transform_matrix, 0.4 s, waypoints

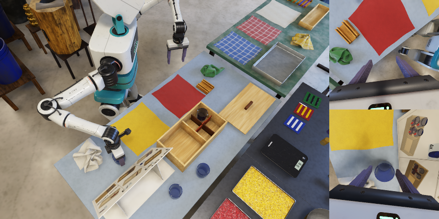R 126 -547 69, 0 -1 -100, 59 -81 0, 88. L 387 122 164, 0 -1 -100, -94 -34 0, 88. Base. Camera 374 -951 1211, -2 54 -84, 100 9 4
right matrix: 0.807 0.590 -0.001 0.126 0.590 -0.807 -0.005 -0.547 -0.004 0.004 -1.000 0.069; gripper: 0.088
left matrix: 0.344 -0.939 -0.001 0.387 -0.939 -0.344 -0.007 0.122 0.006 0.003 -1.000 0.164; gripper: 0.088
base: 0.000 0.000 0.000

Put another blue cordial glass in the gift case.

right matrix: 0.807 0.590 -0.001 0.126 0.590 -0.807 -0.005 -0.547 -0.004 0.003 -1.000 0.070; gripper: 0.078
base: -0.001 0.000 0.000
